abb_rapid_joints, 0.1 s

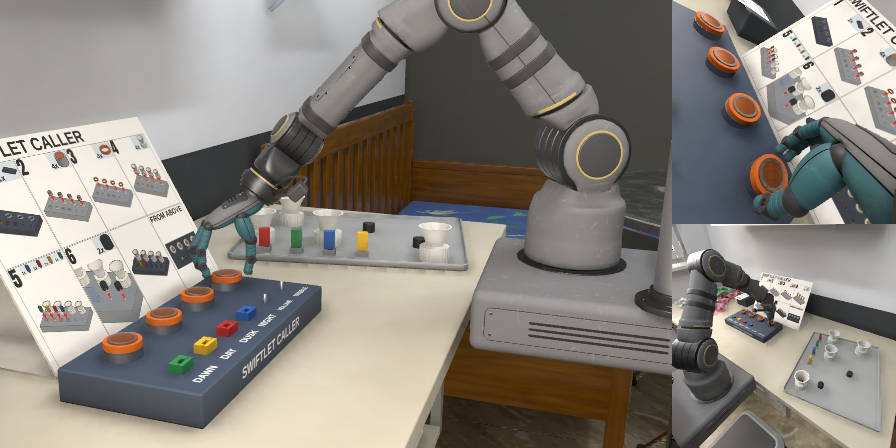R joints -26 33 -20 106 79 23 -87, 541 134 68, 0 4 -100, 87 49 2, 48, tips 12 7 104, 20 67 106, 6 68 105. Torso joints 532. Base. Camera 73 1064 395, 30 -92 -24, -95 -31 1
MoveAbsJ [-25.8,32.6,-19.7,106.2,78.6,22.7,-86.6], vmax, fine, tool0;
g_MoveTo 48.2;
Set_thumb [12.4,6.7,104.4];
Set_index [20.2,67.2,105.9];
Set_middle [6.0,67.6,105.3];
Set_torso [531.8];
Set_base [0.0,0.0,0.0];

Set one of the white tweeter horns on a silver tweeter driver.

MoveAbsJ [-26.7,29.7,-25.2,104.7,68.9,27.1,-77.2], vmax, fine, tool0;
g_MoveTo 55.6;
Set_thumb [12.4,2.6,104.4];
Set_index [20.3,74.2,104.9];
Set_middle [6.0,74.6,105.3];
Set_base [0.0,0.2,0.0];
